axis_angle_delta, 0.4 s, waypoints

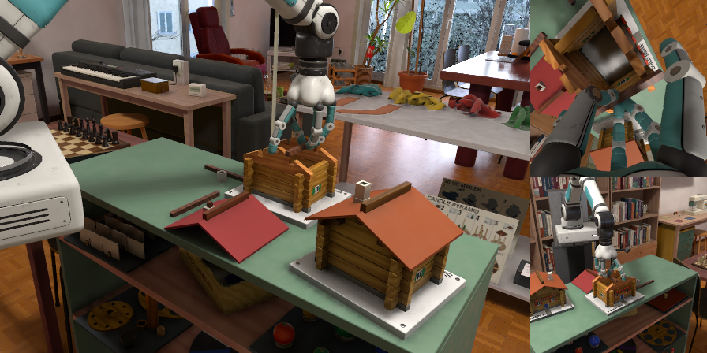R 665 63 154, 0 0 -100, 36 -93 -1, 7, tips 0 -12 146, 89 -29 145, 7 9 146, -6 9 146, -89 -29 145. Base. Camera 87 -694 470, 49 78 -39, 85 -52 3

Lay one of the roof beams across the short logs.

position: 0.0 0.0 -0.3; rotation: -0.20 -0.77 0.60 0.1; gripper: 0.0; thumb: 0.0 1.6 -1.0; index: 0.0 0.0 0.0; middle: -0.2 -1.2 -0.6; ring: 0.2 -1.3 -0.7; little: 0.0 0.0 0.0
base: 0.0 0.0 0.0
